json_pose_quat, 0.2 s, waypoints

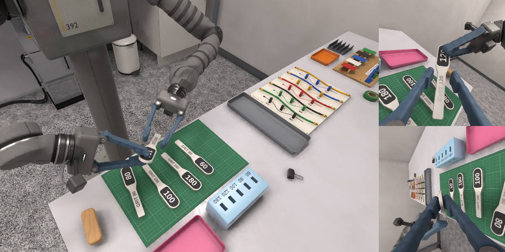R 569 -102 179, 33 81 -49, 12 -55 -83, 7. L 524 -35 148, 52 -84 -18, -80 -55 25, 38. Camera 873 -235 650, -49 46 -74, 65 76 5
{"right": {"position": [0.569, -0.102, 0.179], "rotation": [0.472, -0.864, 0.028, -0.174], "gripper": 0.007}, "left": {"position": [0.524, -0.035, 0.148], "rotation": [0.379, 0.714, -0.286, 0.515], "gripper": 0.038}}

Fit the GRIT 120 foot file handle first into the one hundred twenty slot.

{"right": {"position": [0.571, -0.103, 0.177], "rotation": [0.473, -0.864, 0.028, -0.174], "gripper": 0.000}, "left": {"position": [0.524, -0.032, 0.154], "rotation": [0.379, 0.714, -0.286, 0.514]}}
